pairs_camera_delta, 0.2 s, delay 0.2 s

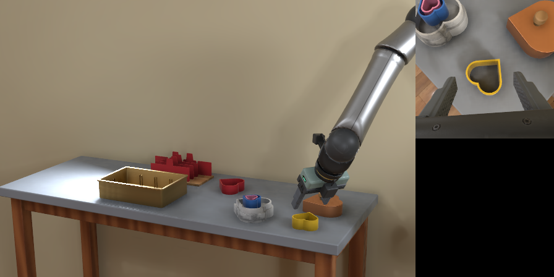R 260 158 1634, -20 64 74, 93 -10 35, 75. Camera 615, -1 -97 -23

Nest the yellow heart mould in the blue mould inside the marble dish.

position x=-7 y=+18 z=+16 rotation rx=+0.0 ry=+0.2 rz=+0.1
